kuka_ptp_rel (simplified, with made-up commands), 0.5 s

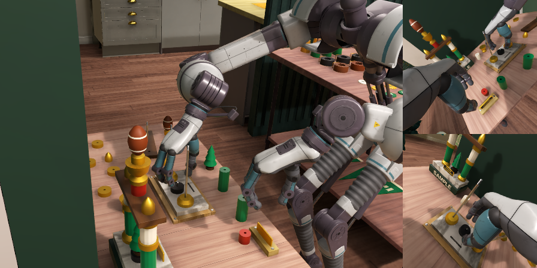R joints 91 23 -68 105 34 -83 55, 737 90 76, 0 0 -100, 96 29 0, 49, tips 21 22 153, 34 91 155, 9 92 155. L joints 71 81 -43 127 66 -59 30, 618 347 148, -1 -1 -100, -95 30 1, 43, tips 21 -26 153, 33 -90 155, 9 -88 154. Torso joints 379. Base. Camera 1096 944 698, -39 -79 -47, -91 41 6

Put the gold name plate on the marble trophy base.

R: PTP_REL {A1 7.07, A2 1.74, A3 4.06, A4 2.46, A5 11.68, A6 -1.38, A7 -8.97}
R: GRIP(47.2)
R: SET_thumb({thumb_x 0.1, thumb_y 1.3, thumb_z 0.0})
L: PTP_REL {A1 -4.94, A2 -1.95, A3 -2.78, A4 3.41, A5 -16.43, A6 -4.63, A7 21.23}
L: GRIP(17.8)
L: SET_thumb({thumb_x 0.0, thumb_y -8.0, thumb_z 0.1})
L: SET_index({index_x 0.1, index_y 10.3, index_z 0.2})
L: SET_middle({middle_x 0.0, middle_y 7.8, middle_z 0.2})
